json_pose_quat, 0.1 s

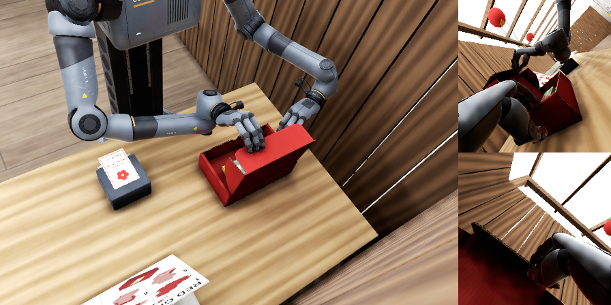R 563 37 239, 97 -4 -25, 25 0 97, 0, tips 17 39 123, 24 54 125, 6 54 124, -13 54 121. L 503 241 77, 25 -56 -79, -16 78 -61, 44, tips 17 -16 124, 26 -76 125, 6 -77 124, -15 -76 121. Base. Camera 891 -428 1055, -36 40 -84, 56 81 14
{"right": {"position": [0.563, 0.037, 0.239], "rotation": [0.444, 0.568, 0.550, 0.421], "gripper": 0.000, "thumb": [0.017, 0.039, 0.123], "index": [0.024, 0.054, 0.125], "middle": [0.006, 0.054, 0.124], "ring": [-0.013, 0.054, 0.121]}, "left": {"position": [0.503, 0.241, 0.077], "rotation": [0.094, -0.119, 0.938, -0.312], "gripper": 0.044, "thumb": [0.017, -0.016, 0.124], "index": [0.026, -0.076, 0.125], "middle": [0.006, -0.077, 0.124], "ring": [-0.015, -0.076, 0.121]}, "base": [0.000, 0.000, 0.000]}

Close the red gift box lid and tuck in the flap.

{"right": {"position": [0.563, 0.037, 0.230], "rotation": [0.421, 0.585, 0.566, 0.400], "thumb": [0.017, 0.038, 0.123], "index": [0.024, 0.055, 0.124], "middle": [0.006, 0.056, 0.124]}, "left": {"position": [0.503, 0.241, 0.069], "rotation": [0.092, -0.118, 0.941, -0.303], "gripper": 0.029, "index": [0.025, -0.064, 0.123], "middle": [0.006, -0.076, 0.124]}}
